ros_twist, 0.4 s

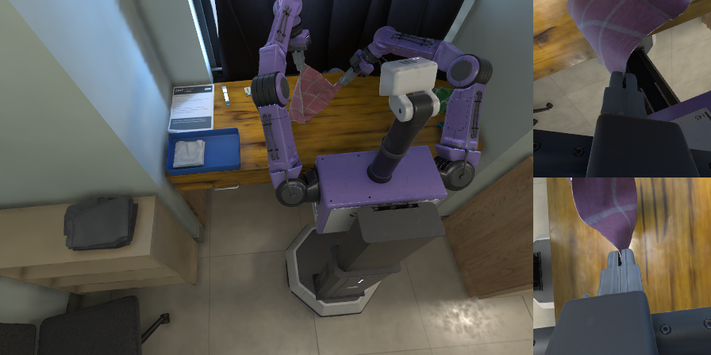R 565 -33 248, -8 59 -80, 100 8 -4, 2. L 537 154 375, -24 -22 -94, -41 -86 31, 2. Base. Camera -342 318 1179, 47 0 -88, -8 -100 -4

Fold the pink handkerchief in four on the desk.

right_twist: {linear: {x: -0.011, y: -0.035, z: 0.037}, angular: {x: -0.44, y: -0.05, z: -0.05}}
right_gripper: {position: 0.000}
left_twist: {linear: {x: 0.005, y: 0.021, z: -0.052}, angular: {x: -0.09, y: -0.29, z: -0.67}}
left_gripper: {position: 0.000}
cmd_vel: {linear: {x: 0.000, y: 0.000}, angular: {z: 0.000}}
